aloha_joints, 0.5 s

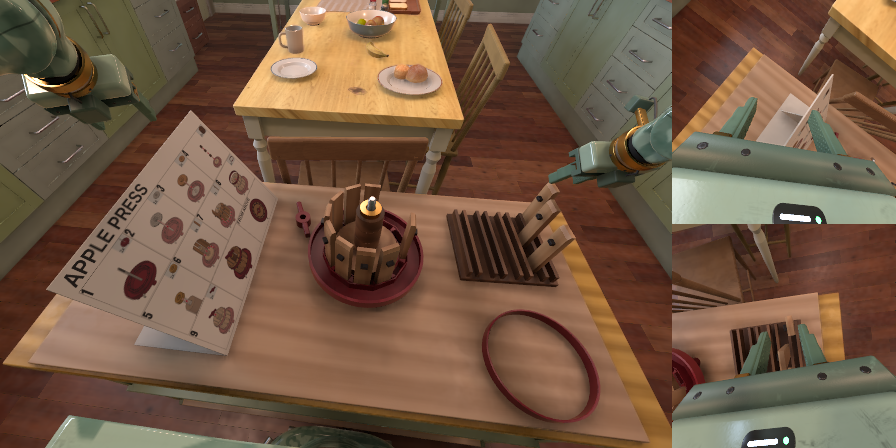R joints 72 55 -59 77 90 -77 34, 647 -415 204, 49 6 -87, 11 -99 -1, 40. L joints 95 70 -74 109 93 -103 94, 557 424 334, 52 24 -82, 43 -90 1, 72. Torso joints 289. Base. Head 7 52. Camera 161 9 598, 62 7 -78, 12 -99 0
[1.652, 1.229, -1.286, 1.899, 1.632, -1.791, 1.640, 0.66, 1.264, 0.965, -1.030, 1.344, 1.568, -1.352, 0.591, 0.36, 0.289, 0.000, 0.000, 0.000, 0.118, 0.902]

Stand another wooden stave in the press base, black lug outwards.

[1.652, 1.229, -1.286, 1.900, 1.632, -1.792, 1.641, 0.66, 1.236, 0.970, -1.027, 1.331, 1.532, -1.300, 0.591, 0.36, 0.289, 0.000, 0.000, 0.000, 0.118, 0.902]
